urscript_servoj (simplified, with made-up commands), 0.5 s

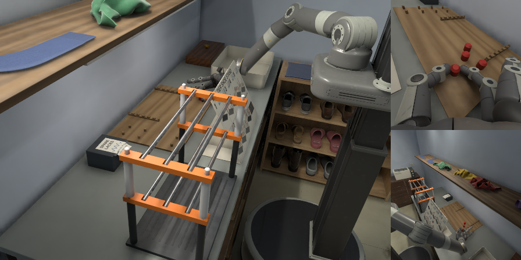R joints 62 91 27 66 25 63 -75, 650 -239 29, 59 68 -44, 78 -61 12, 19, tips 0 -23 175, 30 113 166, 0 18 178, -30 117 164. Torso joints 913. Base. Camera 262 1267 820, 22 -81 -54, -95 -30 5
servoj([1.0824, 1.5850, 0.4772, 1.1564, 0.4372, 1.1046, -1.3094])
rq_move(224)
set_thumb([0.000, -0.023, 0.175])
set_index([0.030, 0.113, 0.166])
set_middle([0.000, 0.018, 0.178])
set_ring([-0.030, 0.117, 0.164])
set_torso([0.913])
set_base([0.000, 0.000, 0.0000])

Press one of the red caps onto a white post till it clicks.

servoj([1.0976, 1.5177, 0.4862, 1.2292, 0.4506, 1.0875, -1.2957])
rq_move(249)
set_thumb([0.000, -0.020, 0.174])
set_index([0.030, 0.107, 0.171])
set_middle([0.000, 0.013, 0.176])
set_ring([-0.030, 0.108, 0.170])
set_base([0.000, 0.000, 0.0001])
